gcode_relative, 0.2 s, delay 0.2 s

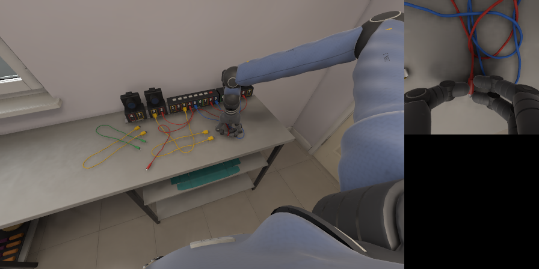R 654 -371 15, 0 -8 -100, -39 -92 7, 4, tips 0 -15 159, 15 12 160, -15 12 161. Base. Head -19 49. Camera 130 -32 709, 62 -21 -76, -32 -95 0

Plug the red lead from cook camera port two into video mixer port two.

G91 G1 X-7.7 Y8.8 Z-2.3 A0.8 B-0.2 C-8.2 S0.0
M100 (thumb) 0.0 1.1 -0.9
M100 (middle) 0.0 -1.0 -0.9
